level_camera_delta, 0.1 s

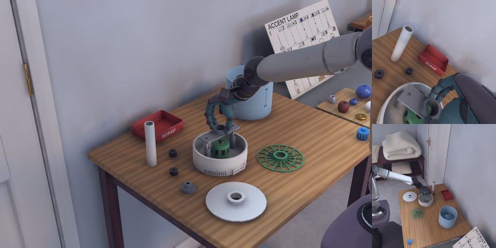R 81 748 1222, -1 100 0, -70 0 72, 30, tips 15 25 124, 24 71 125, 6 70 125, -9 40 58, -21 40 53. Base. Camera 867, -1 52 86, 100 2 0

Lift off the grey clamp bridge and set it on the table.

R497487536500500500485t502521494i499489497m499490496r499501498l500501499
